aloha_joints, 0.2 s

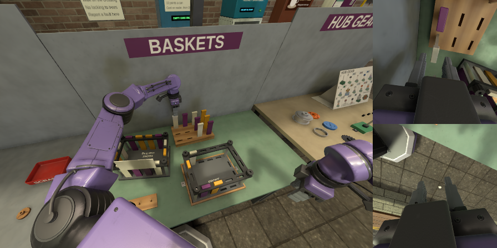R joints 143 57 42 125 84 91 131, 409 -234 1051, 0 0 -100, 97 -25 0, 38. L joints 103 35 56 46 -37 -93 -14, 656 387 987, 2 1 -100, -74 -67 -3, 34. Torso joints 792. Base. Camera 123 36 1510, 63 31 -71, 45 -90 0
[1.797, 0.606, 0.972, 0.810, -0.641, -1.618, -0.243, 0.36, 2.487, 1.002, 0.739, 2.178, 1.472, 1.586, 2.289, 0.40, 0.792, 0.000, 0.000, 0.000]

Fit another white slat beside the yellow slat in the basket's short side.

[1.747, 0.594, 0.963, 0.788, -0.657, -1.559, -0.277, 0.36, 2.487, 1.002, 0.740, 2.178, 1.473, 1.586, 2.289, 0.40, 0.792, 0.000, 0.000, 0.000]
